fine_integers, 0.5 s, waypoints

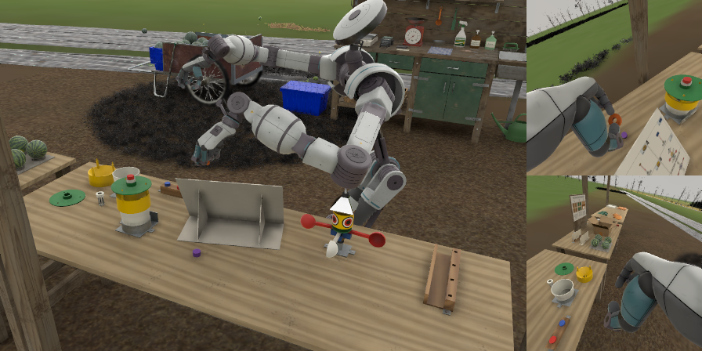R 829 -216 454, 21 30 -93, 82 -57 0, 20, tips 24 30 133, 25 87 135, 8 54 93. L 743 430 358, 17 -18 -97, -70 -71 1, 10, tips 24 -35 134, 26 -78 135, 9 -54 85. Base. Camera 703 1983 1085, -10 -89 -45, -99 10 1
82915,-21558,45350,-25939,-13522,-4953,2017,2414,2978,13306,2518,8657,13520,843,5413,9271,74277,43015,35848,27954,-11411,3392,1026,2429,-3535,13358,2629,-7754,13529,851,-5447,8499,0,0,0

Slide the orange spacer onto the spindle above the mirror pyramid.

82935,-21592,45324,-25971,-13518,-4944,2052,2438,3002,13310,2515,8661,13525,845,5407,9200,74319,42975,35857,27959,-11412,3388,627,2444,-3829,13258,2665,-7544,13434,853,-5447,8512,-1242,-7489,2815
